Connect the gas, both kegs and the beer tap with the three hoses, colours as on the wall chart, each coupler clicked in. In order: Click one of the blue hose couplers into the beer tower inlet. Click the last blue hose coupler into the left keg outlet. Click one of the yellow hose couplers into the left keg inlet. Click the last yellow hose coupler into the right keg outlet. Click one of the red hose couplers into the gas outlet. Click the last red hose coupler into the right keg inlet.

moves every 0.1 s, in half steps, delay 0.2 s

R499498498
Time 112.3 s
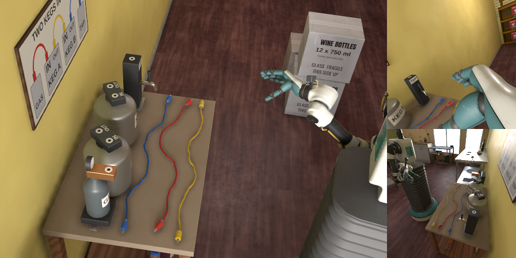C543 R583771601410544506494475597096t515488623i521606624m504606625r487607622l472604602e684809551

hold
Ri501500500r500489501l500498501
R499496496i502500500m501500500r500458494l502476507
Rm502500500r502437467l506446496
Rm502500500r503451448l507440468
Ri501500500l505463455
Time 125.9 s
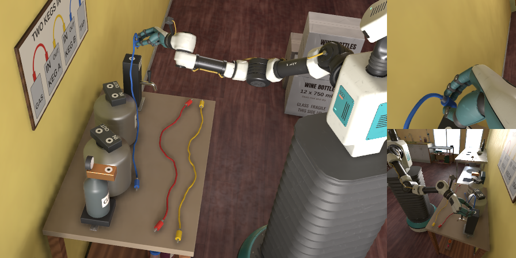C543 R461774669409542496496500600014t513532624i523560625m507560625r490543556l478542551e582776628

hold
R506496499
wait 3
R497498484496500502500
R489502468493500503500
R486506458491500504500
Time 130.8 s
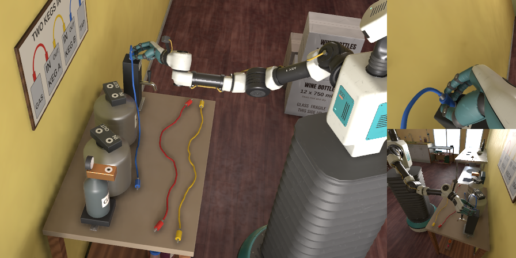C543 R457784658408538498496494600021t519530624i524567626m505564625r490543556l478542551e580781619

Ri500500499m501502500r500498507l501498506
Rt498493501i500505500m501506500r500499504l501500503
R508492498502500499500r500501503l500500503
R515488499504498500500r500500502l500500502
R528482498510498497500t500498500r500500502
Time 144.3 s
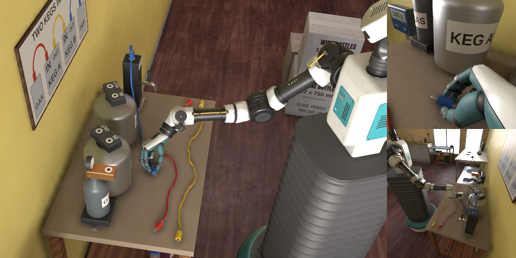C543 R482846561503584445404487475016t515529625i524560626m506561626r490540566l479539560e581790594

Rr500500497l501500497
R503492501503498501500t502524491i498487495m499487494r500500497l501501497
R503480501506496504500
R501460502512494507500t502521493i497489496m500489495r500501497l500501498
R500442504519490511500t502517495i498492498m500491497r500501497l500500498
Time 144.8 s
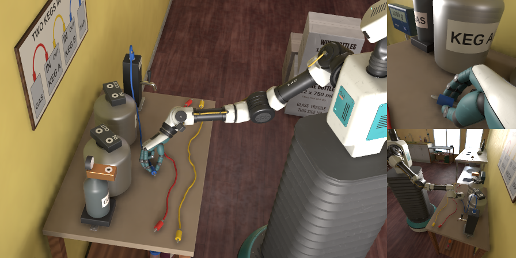C543 R482845561503584446404487474014t515531624i524559625m506560625r490540561l479540555e582791594

R500428509523488515500m500491496l500500498
R499418516527486518500r500501498l500501498
R497414521529486519500t502520493i498490496m499490495r500501498
R494414525532486520500t502523492i498489496m499489495l500501499
R492412529532488520500t502525490i497488495m499488494r500501499l500501499
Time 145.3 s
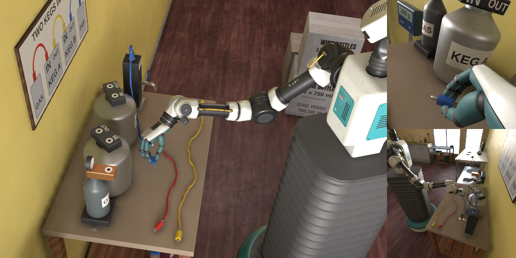C543 R481827566495594466410481461014t515531624i524559625m506560625r490542557l478541552e584792596

R491412531532488520500
R489414532532488520500r500501499
R488416535532490520500t503524491
R486416536530490521500
R484416536530490521500
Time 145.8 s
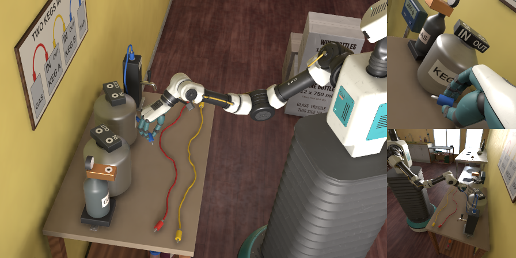C543 R477806576480598493418479446013t515531624i523559625m506560625r490543556l478542551e580789597

R481420538533492522500
R479422539533494522500
R476424538533492522500
R472428538533492522500
R468436540533494522500
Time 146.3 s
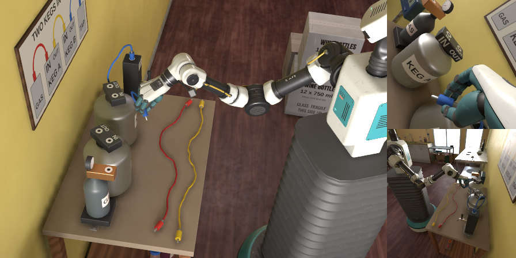C543 R470786587461590517427481434013t515531624i523559625m506560625r490543556l478542551e575784598

R464442540531494523500t501521493i499489496m500489495
R457452541532494520500t501516495i499491497m500491496
R450458540533494522500
R446470540533494522500t501518494
R443484539533494522500t502521492i498490496m499489495
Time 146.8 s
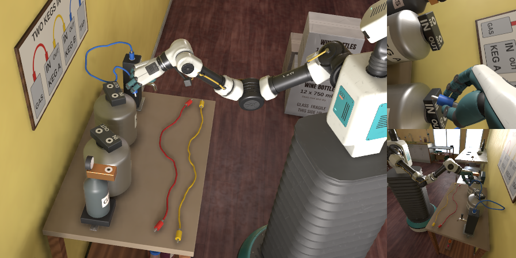C543 R458772599444573539434488426014t515531624i524559625m506560625r490543556l478542551e568776597

R445496538531494518500t502524492i498489496m499488495
R451506533528496517500t502524491m499487494
R461512525522498514500t503524491i497489496
R473516518517498512500
R485508510511498508500t503521492i498490496m500488494
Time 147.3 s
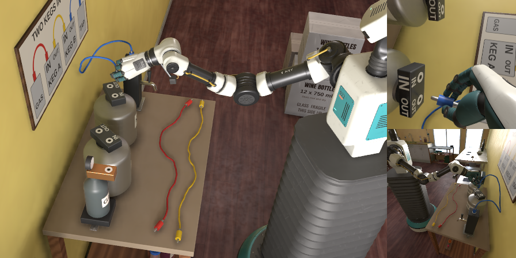C543 R444771608432552552438499421013t515531624i524558625m506560626r490543556l478542551e564771596

R495504503t502516495i499492497m500490496
hold
R504496498t502517495
hold
hold
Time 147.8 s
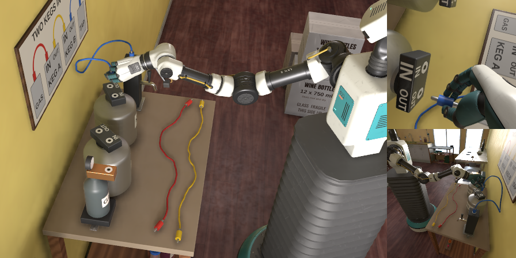C543 R441773610430547554439500421014t515531624i524558625m506560626r490543556l478542551e564770595

hold
R499516503495500503500
R495534504490500507500
R497532504
R498514501
R499504498
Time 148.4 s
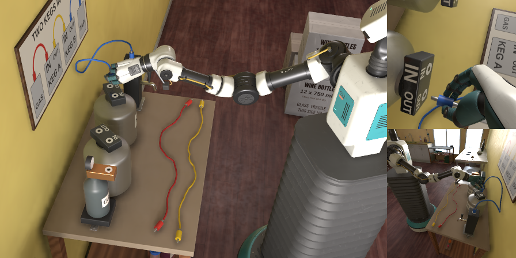C543 R440778611429547552439496421014t515531624i524558625m506560626r490543556l478542551e565772596

R499502498
R500502500
R500502500
R502504499
R504504498
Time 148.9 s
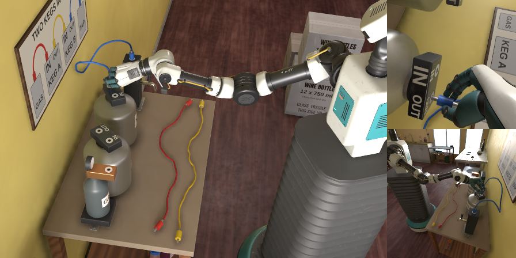C543 R439780611429547552439495421014t515531624i524558625m506560626r490543556l478542551e565771596

hold
Rt503520493i498491497m499489494
R504500498t504523492i498490497m499488494
Rt504525491i498489496m500487494
hold
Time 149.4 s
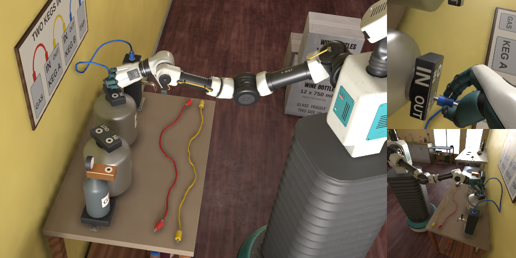C543 R439781611429547552439495421014t515531624i524558625m505560625r490543556l478542551e565772596

R502500499497500499500
R503504501496500500500t503521493i498491497m499489495
R504510503495500503500
R504516503495500504500t504525491i498490496m499488494
R504520503495500503500t504527489i498488495m499486493
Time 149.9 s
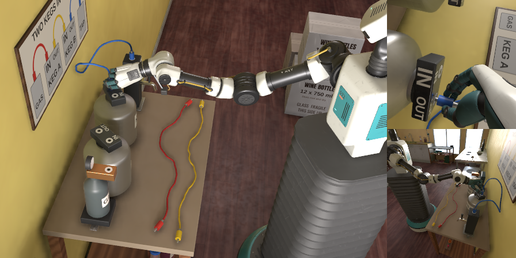C543 R439782611428548551439493421014t515531624i524558625m507560625r490543556l478542551e565772596

R503524505495500503500t505530487i497487494m499485492
R501522506495500503500m498484492
R503524505t507529488m498483491
R501524506497500499500t509528489
R499524507
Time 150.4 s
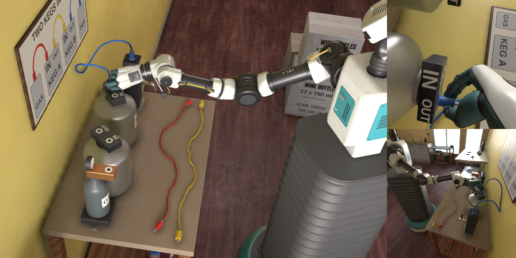C543 R440784611426547548440487421013t511533623i522558625m506561626r490543556l478542551e566773598

R499526507
Rt507528488i499486495m498484492
hold
hold
R499522507
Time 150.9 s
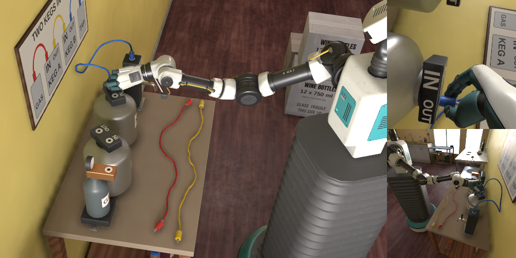C543 R440785611426547548440485421012t510533623i523559625m506562626r490543556l478542551e566773598

R499520507
R500512504
R501504502501500497500
R502496499
R501490497t506520493i498489496m500486494
Rt502507498i499496499m500495498
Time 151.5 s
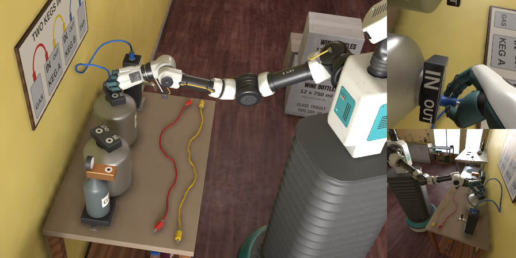C543 R440785611426547548440486421012t510534623i524559625m506563626r490543556l478542551e567774598

Rt499499500i500501500m500501500
R504492498t499498500i500503500m499503500
Rt499496500i500505500m499505500
hold
Rt500498500i500503500m500502500r500500501
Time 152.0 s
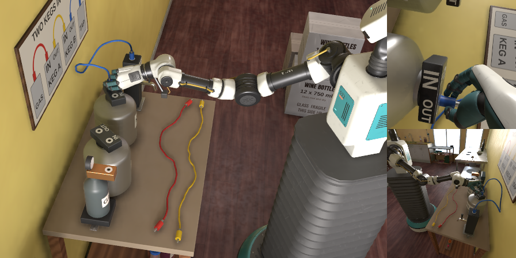C543 R440784611426548548440486421018t510531623i524561625m506565626r490543556l478542551e567774598

Rt503499500i500502500r500497503l500500503
Rt504494501i500507500m501504499r500498506l501498505
R506492495498500501500t504493501i500508500m501505499r500499504l501498506
R512488492t503494501r500500503l500499503
R525480483496502500500r500500502l500500502
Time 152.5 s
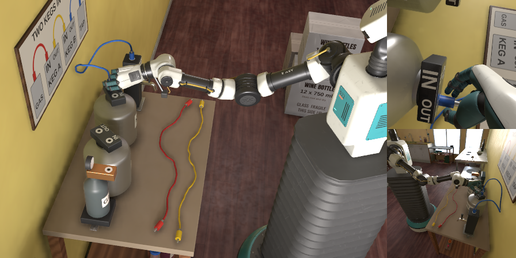C543 R440784611426548548440486421032t513524624i524570625m506571625r490540561l479540556e567774598

R541472478493504499500r500500502l500500502
R567466472488508497500r500500502
R588462475483512497500r500500502
R603470488480518496500r500500502l501499501
R606484504481522494500r500500502
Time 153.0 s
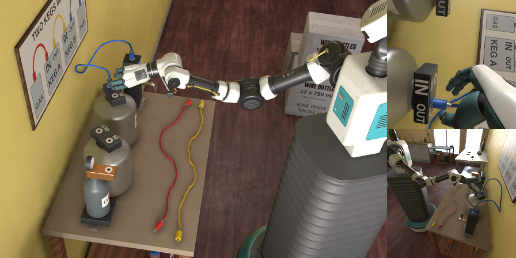C543 R453778606429553547436480426037t515521624i524573625m506573625r490540564l478540559e575784600

R601504520483524493500
R594520534483524493500
R587536547485524492500
R582542554487524491500
R576550556488526490500
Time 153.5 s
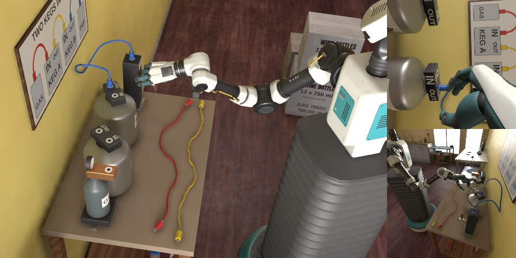C543 R476779611441563550423473442037t515521624i524573625m506573625r490540566l479539560e592793613

R572552556488526490500
R569556555488524490500
R567556556491524491500
R567558556491524491500
R566558554491524491500
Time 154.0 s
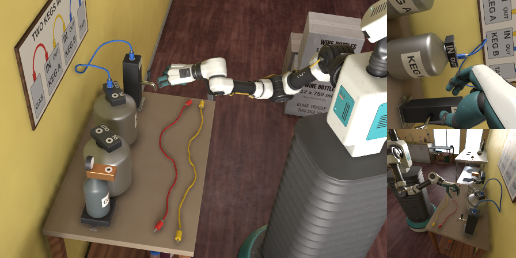C543 R498796627460574554409476466037t515521624i524573625m506573625r490540566l479539560e610791632

R566560553491524491500
R564562554491524491500
R562564554491522491500
R560566555491522491500
R559568553489522492500
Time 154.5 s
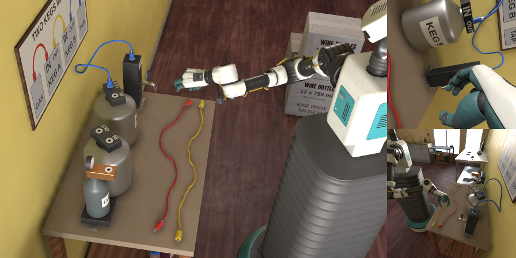C543 R513811640475580555403480485037t515521624i524573625m506573625r490540566l479539560e624779649

R556566551490522494500
R549560545490520494500
R539552539491516495500
R527540529494512496500
R520528519495508498500
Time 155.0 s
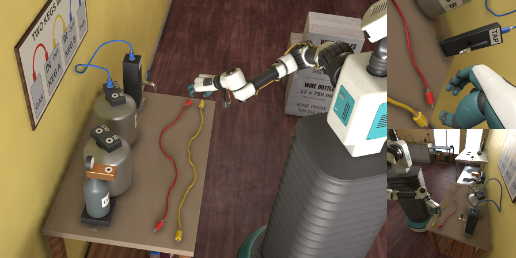C543 R528828654490586550401486504037t515521624i524573625m506573625r490540566l479539560e631770657

R511514508
hold
R501498497
hold
hold
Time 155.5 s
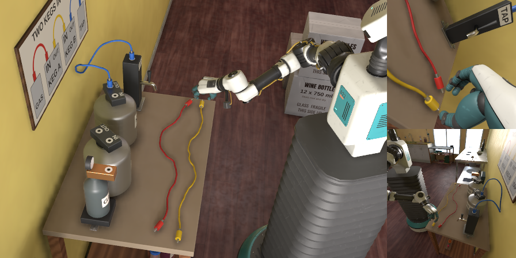C543 R532834657493588548401487509037t515521624i524573625m506573625r490540566l479539560e632770657

hold
hold
R499498498499500498500
R498498496
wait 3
R498522501501504502500t500503500i500499500m500499500
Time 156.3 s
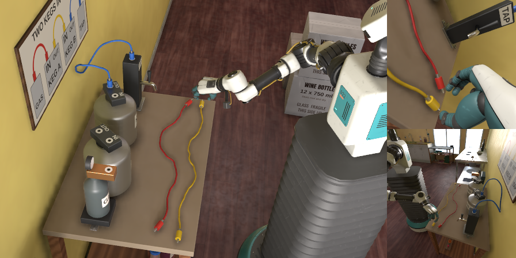C543 R532834657494588547401488509037t515521624i524573625m506573625r490540566l479539560e632770657

R497546504500508500500t501509499i499497500m500496499r500500498l500500499
R498552501500508500500t500504500i500496500m500495500r499500500l500500501
R496538500t500504500i500496500m500496500r500500501l500500501
R496526502t500503500i500496500m500496500r500500501
R498516501i500496500m500496500
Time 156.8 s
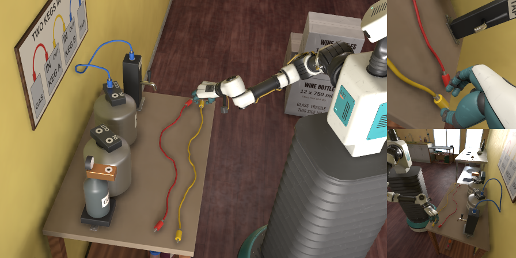C543 R531843658496588548402488514028t515526624i524570625m506569625r490540565l479539560e634783646

R500506500t500503500i500496500m500496500l500500499
Rt501503500i500496500m500496500
Ri500496500m500496500
Rt501504500i500495500m500496500
R500500500t501499500i500495500m500501500
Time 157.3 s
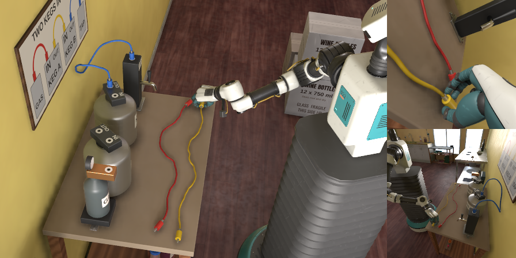C543 R531846658496588548402488514018t514530624i524564625m506562625r490540566l479539559e634785645

Ri500494500
Rt501509497i499496498m500495498r500500499
Rt502520494i499492497m500490497r500500497l501500498
Rt503527490i498488495m499488495
Rt503525491r500500497l501500497
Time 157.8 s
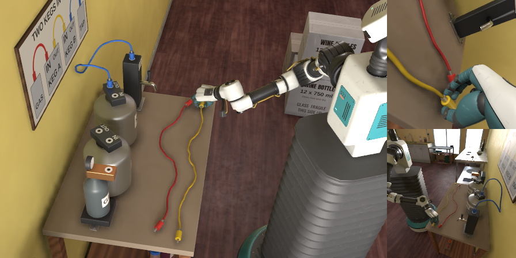C543 R531846658495588548402487514015t515531624i523561626m506561625r490540565l479539559e633785645

R501492497498502501500i498487495r500500497
R498480496495506504500r500500497l501500498
R492462493493510508500t502520493i498489496m500491496r500500497l500500498
R484444486488514512500t501516495i499491497m500493497r500500497l500500498
R470432475485516519500l500500498
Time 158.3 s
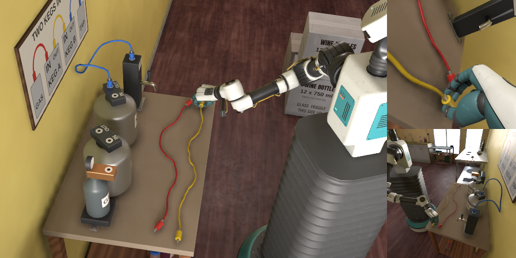C543 R530842658494589545403485518013t515532624i523561625m506560624r490540560l479539555e633783647

R457424467480520523500r500501498l500501498
R449422463476520525500i498492497
R443422461476520525500
R441424460476518527500r499501499l500501499
R438426459476516527500
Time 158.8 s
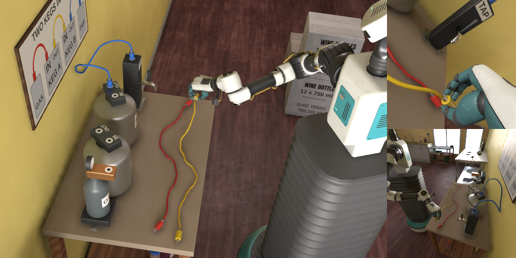C543 R519824650483594531412471537014t514532624i523561625m506560624r490541558l479540552e626780649

R438428459475516526500
R438430459473514527500r500501499l500501499
R438430459473514527500
R441430460472512525500
R441430460472512525500
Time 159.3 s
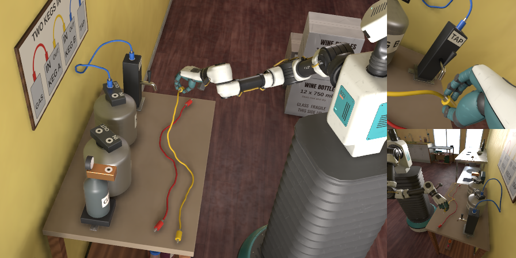C543 R502806639463592512426463557014t514532624i523561625m506560624r490542556l478542551e614787640

R439432461470512526500
R439434461469512524500
R439436461469512524500
R440440463469512524500
R438442463468512522500
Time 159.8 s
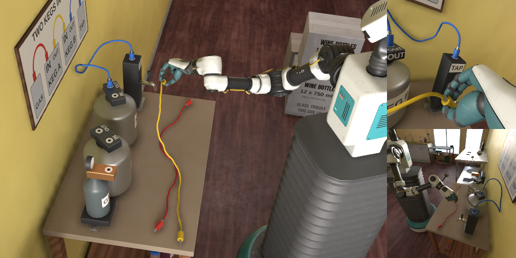C543 R485789628445583493441467574014t514532624i523561625m506560624r490542556l478542551e599790626

R435446463468510520500
R432452464468510520500
R427460464466512521500
R424466463465512519500t503519493r500501500
R429476463468510516500t503521492i499491497m500491496
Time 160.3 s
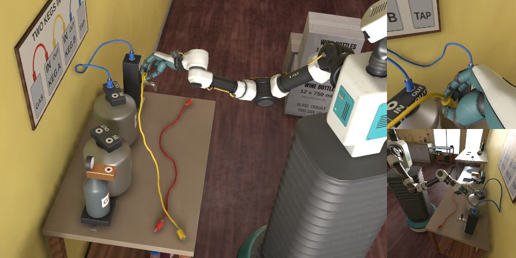C543 R468777619431569478453480586014t514532624i523560625m506560624r490542556l478542551e583787610

R438486468471508514500t503524491i499490497m500490496
R449496473477506511500t503524491i498489496m500489495
R461500479482504509500
R477500485489502505500t503521493i498491497m499490496
Rt503517495i499493498m499492497
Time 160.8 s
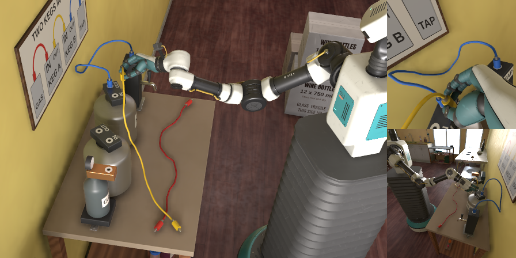C543 R449774610421552467461499592013t513532624i523560625m507560624r490543556l478542551e572780598

R502496499
hold
hold
hold
hold
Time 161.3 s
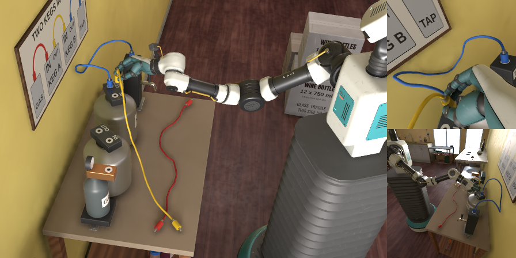C543 R448774610420550467461500592014t513532624i523560625m506561625r490543556l478542551e571780597

R504494498
R506494499498500501500
hold
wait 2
R500498482496500497500t504517494
R497502466493500495500
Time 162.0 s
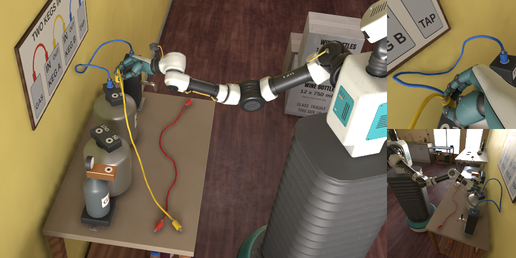C543 R448774610420550466461500592014t513532624i523560625m506561625r490543556l478542551e571780597

R497504457491500495500t504519493i499492497
R498504459489502496500t504517494
R499506467
R500508478497500499500i499493498
R501510488
